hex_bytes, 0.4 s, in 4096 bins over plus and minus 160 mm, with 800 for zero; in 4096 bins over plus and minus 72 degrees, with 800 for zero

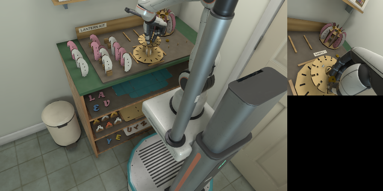R 85 690 1049, -1 100 0, 51 0 86, 15, tips 21 48 177, 34 86 178, 8 84 177, -14 57 91, -30 56 82. Base. Camera 1699, 5 75 65, 100 -7 0

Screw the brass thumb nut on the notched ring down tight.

80C7FD7FA7FA802D0DFF97FF8158008008008008008008007F58067C680480F7D3800800800
